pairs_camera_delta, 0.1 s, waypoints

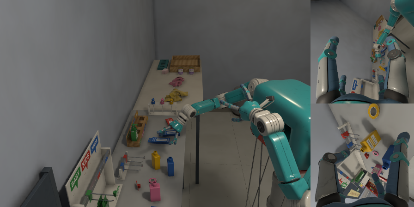R 64 211 1763, -64 77 4, 51 45 -73, 76, tips 0 -45 123, 92 0 112, 0 44 123, -90 0 114. L 339 -1 1209, -26 -34 91, 96 6 29, 126, tips 0 73 123, 73 0 123, 0 -73 123, -73 0 123. Base. Camera 1956, -5 -90 -43

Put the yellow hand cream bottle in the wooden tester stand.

R: position x=-12 y=+44 z=+13 rotation rx=-5.5 ry=+7.9 rz=+1.2 grip=+1 thumb thumb_x=+0 thumb_y=+0 thumb_z=+0 index index_x=+4 index_y=+0 index_z=-4 middle middle_x=+0 middle_y=+1 middle_z=+0 ring ring_x=-4 ring_y=+0 ring_z=-4 | L: position x=+0 y=+0 z=+0
